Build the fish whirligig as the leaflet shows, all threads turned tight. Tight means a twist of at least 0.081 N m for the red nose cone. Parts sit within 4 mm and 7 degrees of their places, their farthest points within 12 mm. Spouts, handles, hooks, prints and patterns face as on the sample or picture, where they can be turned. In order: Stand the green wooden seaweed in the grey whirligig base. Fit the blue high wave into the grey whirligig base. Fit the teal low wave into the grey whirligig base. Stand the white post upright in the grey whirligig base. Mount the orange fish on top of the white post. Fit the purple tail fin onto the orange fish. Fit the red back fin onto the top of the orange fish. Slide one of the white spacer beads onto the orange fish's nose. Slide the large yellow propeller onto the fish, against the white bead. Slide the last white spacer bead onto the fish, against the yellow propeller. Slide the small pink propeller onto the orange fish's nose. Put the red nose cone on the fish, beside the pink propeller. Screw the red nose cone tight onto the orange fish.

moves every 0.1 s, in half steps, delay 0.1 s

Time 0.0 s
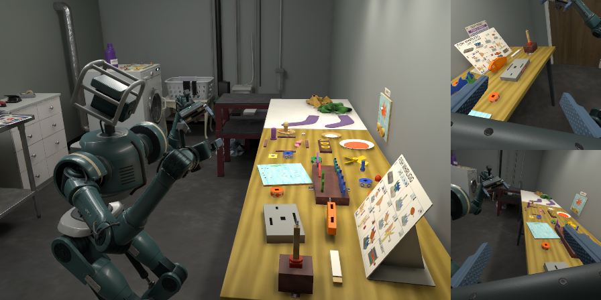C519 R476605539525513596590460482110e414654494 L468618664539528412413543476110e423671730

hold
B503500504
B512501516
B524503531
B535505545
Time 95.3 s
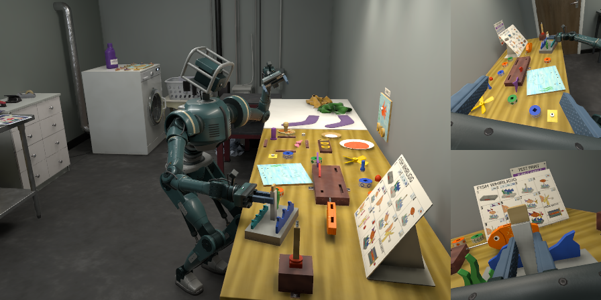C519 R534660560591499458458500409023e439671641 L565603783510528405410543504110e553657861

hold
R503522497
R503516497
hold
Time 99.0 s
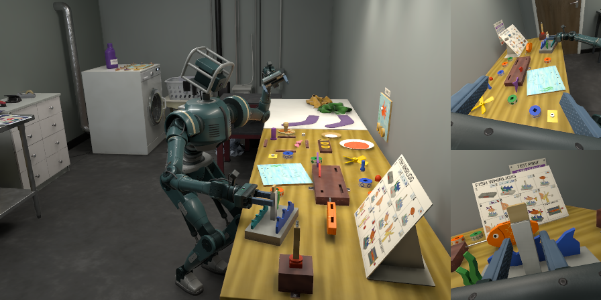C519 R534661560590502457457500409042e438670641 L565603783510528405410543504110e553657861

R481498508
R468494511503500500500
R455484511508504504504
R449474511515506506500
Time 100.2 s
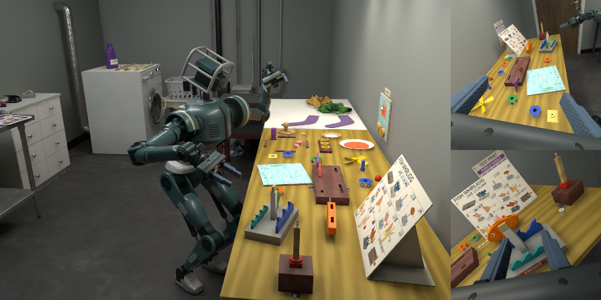C519 R499641563577534447437529428046e404642641 L565603783510528405410543504110e553657861

R416470499529520507500
R413474499528522508500
R413478499528524508500
R416480499526524507500
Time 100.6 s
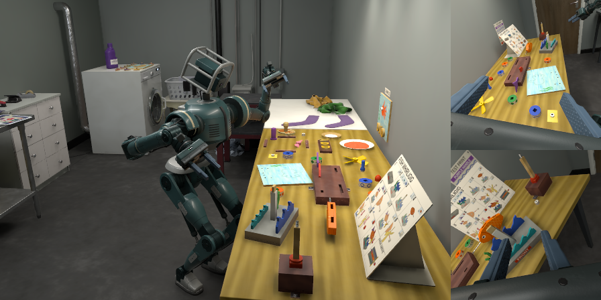C519 R480635563566550444425539447046e398637645 L565603783510528405410543504110e553657861

R419484499525524508500
R419488499525526508500
R425492500523528509500
R430494500523528509500
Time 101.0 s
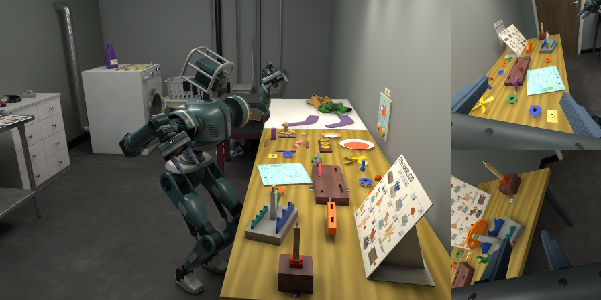C519 R462631563552564443414542470046e396635646 L565603783510528405410543504110e553657861

R439496501521526506500
R449498501516524507500
R462500501512518505500
R477500501508512504500
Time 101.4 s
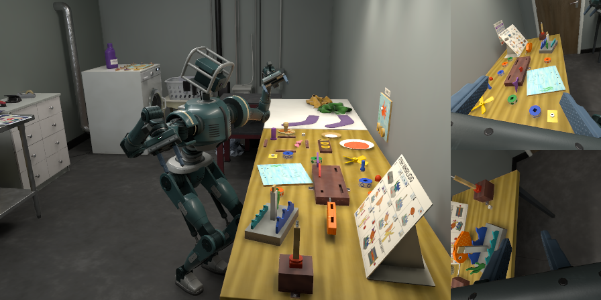C519 R449631563537575445409540493046e397634645 L565603783510528405410543504110e553657861

R487500500505506503500
hold
hold
hold
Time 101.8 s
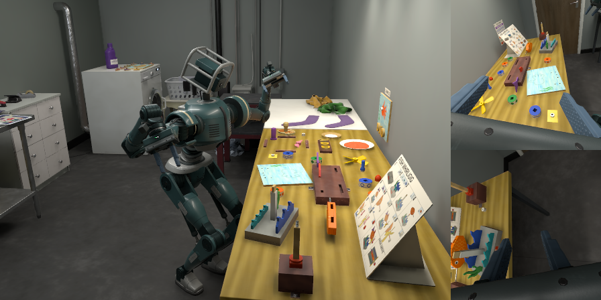C519 R447631563534577446408539498046e399634644 L565603783510528405410543504110e553657861

B500500502
B500499508
B500497517
B500495527
B501493536
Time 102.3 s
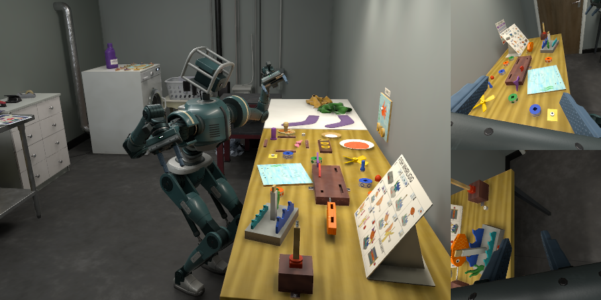C519 R452631563535577447408539496046e401634642 L565603785512528405410543501110e550657863

B501492544
R500500500500502500500 B501491551
B501490557
B502488563
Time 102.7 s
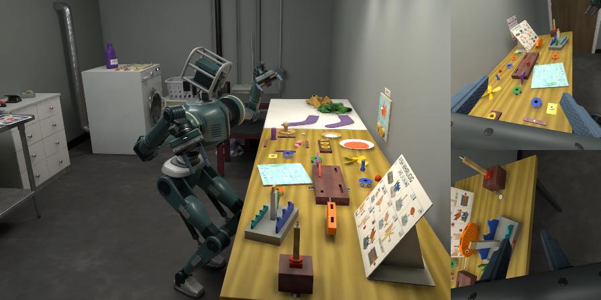C519 R476631560542577452409539484046e416634632 L559603795524528407410543490110e534657871

B502487569
B502487573
B502487576
B502486579
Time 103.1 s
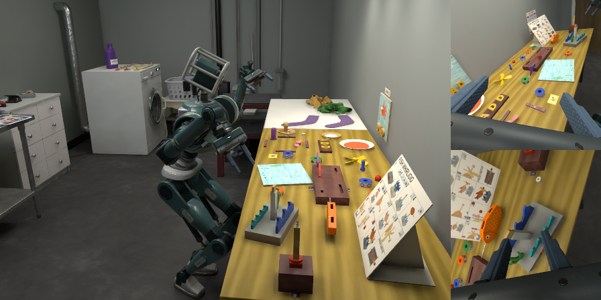C519 R516631562550577462414539466046e442634620 L548603809543528414415543471110e507657878

B502486580
B502486579
B502486579
B501487577
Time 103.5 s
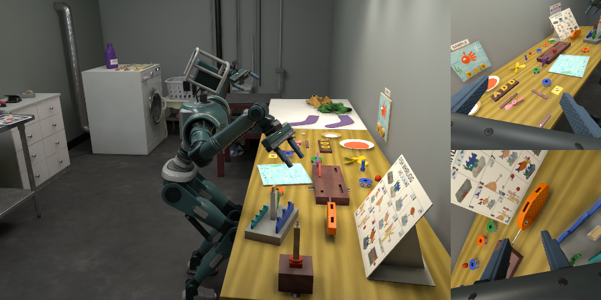C519 R560631575558577475425539446046e474634613 L531603822563528427424543451110e475657879

B501487574
B502488569
B502488565
B501489558
